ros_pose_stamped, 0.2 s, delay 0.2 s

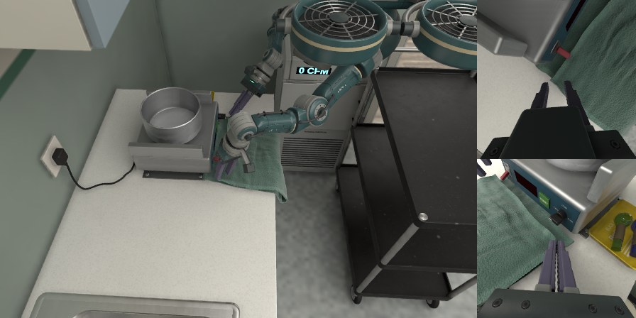R 405 194 942, 57 50 -65, 67 -75 1, 3. L 419 472 960, 26 -5 -96, -78 -60 -17, 28. Camera 338 1072 1796, 4 -62 -79, -100 -5 0
right_pose: {position: {x: 0.4051, y: 0.1942, z: 0.9422}, orientation: {x: -0.849, y: -0.326, z: -0.389, w: 0.145}}
right_gripper: {position: 0.0028}
left_pose: {position: {x: 0.4189, y: 0.4717, z: 0.9596}, orientation: {x: -0.886, y: 0.445, z: -0.128, w: 0.034}}
left_gripper: {position: 0.0283}

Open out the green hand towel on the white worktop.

right_pose: {position: {x: 0.4049, y: 0.1941, z: 0.9420}, orientation: {x: -0.849, y: -0.326, z: -0.389, w: 0.145}}
right_gripper: {position: 0.0056}
left_pose: {position: {x: 0.4226, y: 0.4773, z: 0.9543}, orientation: {x: -0.945, y: 0.220, z: -0.240, w: -0.034}}
